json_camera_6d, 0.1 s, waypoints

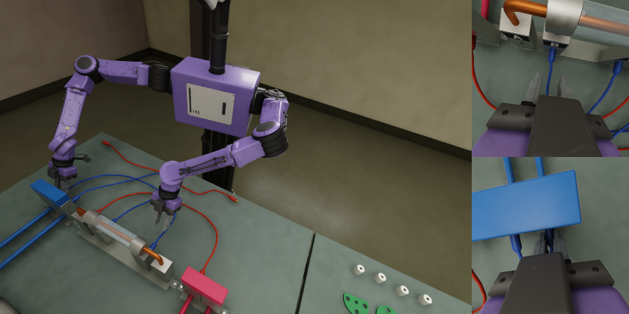R -725 139 892, -30 90 33, -90 -38 23, 16. L -270 242 774, -30 90 32, -89 -38 24, 34. Base. Camera 876, 12 -71 -70
{"right": {"position": [-0.725, 0.139, 0.892], "rotation": [-0.332, 0.223, -0.917, -0.896, -0.379, 0.232], "gripper": 0.016}, "left": {"position": [-0.270, 0.242, 0.774], "rotation": [-0.338, 0.217, -0.916, -0.893, -0.381, 0.239], "gripper": 0.034}, "base": [0.000, 0.000, 0.000]}

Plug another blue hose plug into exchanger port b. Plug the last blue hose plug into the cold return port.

{"right": {"position": [-0.723, 0.137, 0.893], "rotation": [-0.340, 0.213, -0.916, -0.892, -0.383, 0.242], "gripper": 0.000}, "left": {"position": [-0.268, 0.240, 0.775], "rotation": [-0.337, 0.214, -0.917, -0.893, -0.381, 0.239], "gripper": 0.034}, "base": [0.001, 0.000, 0.001]}
